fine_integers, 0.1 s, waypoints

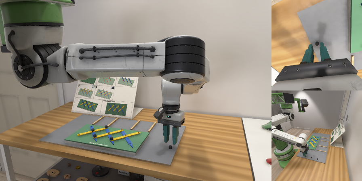R 688 -253 48, 0 0 -100, 7 100 0, 25. Base. Camera -76 -484 461, 87 43 -25, 44 -90 -4
68770,-25340,4772,-1114,-31384,-26,2474,0,0,0

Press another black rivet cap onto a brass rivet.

68733,-25202,2507,-1166,-31396,19,2474,-39,47,2
